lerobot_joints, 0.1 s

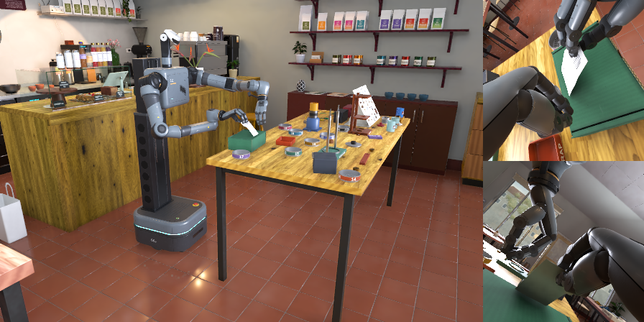R joints 18 19 -50 99 -63 -57 86, 606 -9 152, 82 -2 -57, 57 -1 82, 0, tips 16 43 122, 24 54 123, 6 55 124, -13 48 120. L joints 68 38 -55 75 85 -73 -33, 669 79 134, 2 21 -98, -24 95 20, 0, tips 16 -40 123, 24 -52 124, 6 -51 124, -13 -52 121. Torso joints 632. Base. Camera 1480 -1944 615, -40 86 -32, 91 42 0
{"right_j1.pos": 18.3, "right_j2.pos": 19.4, "right_j3.pos": -50.1, "right_j4.pos": 99.1, "right_j5.pos": -63.2, "right_j6.pos": -57.0, "right_j7.pos": 85.7, "right_grip.pos": 0, "right_thumb_x.pos": 15.8, "right_thumb_y.pos": 43.3, "right_thumb_z.pos": 122.1, "right_index_x.pos": 24.1, "right_index_y.pos": 53.5, "right_index_z.pos": 123.3, "right_middle_x.pos": 5.6, "right_middle_y.pos": 55.2, "right_middle_z.pos": 124.5, "right_ring_x.pos": -12.7, "right_ring_y.pos": 48.0, "right_ring_z.pos": 119.7, "left_j1.pos": 67.9, "left_j2.pos": 38.1, "left_j3.pos": -54.7, "left_j4.pos": 74.8, "left_j5.pos": 84.7, "left_j6.pos": -72.8, "left_j7.pos": -33.0, "left_grip.pos": 0, "left_thumb_x.pos": 16.4, "left_thumb_y.pos": -40.3, "left_thumb_z.pos": 122.5, "left_index_x.pos": 23.9, "left_index_y.pos": -51.6, "left_index_z.pos": 124.4, "left_middle_x.pos": 5.6, "left_middle_y.pos": -51.1, "left_middle_z.pos": 124.2, "left_ring_x.pos": -13.0, "left_ring_y.pos": -51.5, "left_ring_z.pos": 120.7, "t1.pos": 632.2, "forward.pos": 0.0, "left.pos": 0.0, "turn_left.pos": 0.0}

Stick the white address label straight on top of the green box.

{"right_j1.pos": 16.0, "right_j2.pos": 20.2, "right_j3.pos": -51.5, "right_j4.pos": 98.8, "right_j5.pos": -66.6, "right_j6.pos": -57.3, "right_j7.pos": 88.8, "right_grip.pos": 0, "right_thumb_x.pos": 20.3, "right_thumb_y.pos": 70.5, "right_thumb_z.pos": 108.2, "right_index_x.pos": 22.1, "right_index_y.pos": 34.5, "right_index_z.pos": 113.3, "right_middle_x.pos": 5.6, "right_middle_y.pos": 44.3, "right_middle_z.pos": 119.3, "right_ring_x.pos": -12.8, "right_ring_y.pos": 47.1, "right_ring_z.pos": 119.3, "left_j1.pos": 67.9, "left_j2.pos": 38.1, "left_j3.pos": -54.7, "left_j4.pos": 74.8, "left_j5.pos": 84.7, "left_j6.pos": -72.8, "left_j7.pos": -32.9, "left_grip.pos": 0, "left_thumb_x.pos": 16.7, "left_thumb_y.pos": -42.6, "left_thumb_z.pos": 122.7, "left_index_x.pos": 23.9, "left_index_y.pos": -49.4, "left_index_z.pos": 124.4, "left_middle_x.pos": 5.6, "left_middle_y.pos": -51.4, "left_middle_z.pos": 124.3, "left_ring_x.pos": -12.6, "left_ring_y.pos": -51.0, "left_ring_z.pos": 120.8, "t1.pos": 632.2, "forward.pos": 0.1, "left.pos": 0.0, "turn_left.pos": 0.0}
